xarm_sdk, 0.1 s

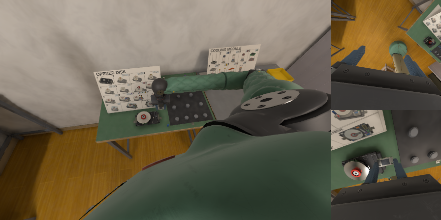R 506 -241 95, 0 0 -100, -45 -90 0, 41. L 549 500 642, 0 0 -100, 0 -100 0, 110. Base. Head -32 58. Camera 119 -34 770, 45 -28 -85, -52 -85 0
right.set_servo_cartesian([505.5, -240.5, 95.1, 179.8, -0.1, -26.4])
right.set_gripper_position(314)
left.set_servo_cartesian([548.6, 499.5, 641.7, 180.0, 0.1, 0.0])
left.set_gripper_position(850)
base.move(0.0, 0.0, 0.0)
head.move(-31.6, 57.8)

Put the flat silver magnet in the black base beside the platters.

right.set_servo_cartesian([483.1, -199.2, 88.2, 180.2, -0.1, -24.4])
right.set_gripper_position(239)
left.set_servo_cartesian([548.5, 499.6, 641.8, 179.9, 0.1, 0.0])
head.move(-31.4, 57.7)
